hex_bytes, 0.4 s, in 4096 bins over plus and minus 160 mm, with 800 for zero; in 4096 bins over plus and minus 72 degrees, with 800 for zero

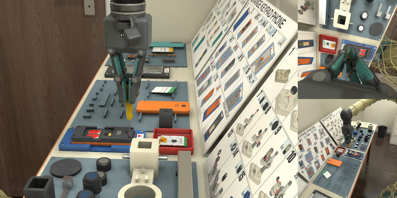R -40 280 700, -1 100 0, -99 -1 15, 6. Base. Camera 404, 0 39 92, 100 0 0

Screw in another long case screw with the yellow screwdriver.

7FA7FF7B58008085ABFFF800800800
